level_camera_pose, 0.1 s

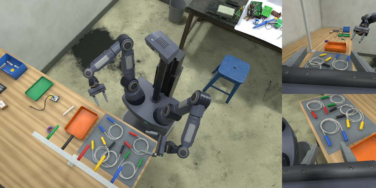R -214 1304 604, 39 62 -68, -82 -11 -56, 55. L 71 1198 307, -96 7 26, 27 11 96, 110. Base. Camera 1443, 4 89 46, 100 -4 0
R446826401539562432418489444055 L518799327404507526527511596110 B500500500

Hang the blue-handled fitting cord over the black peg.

R448830395544570443424494435048
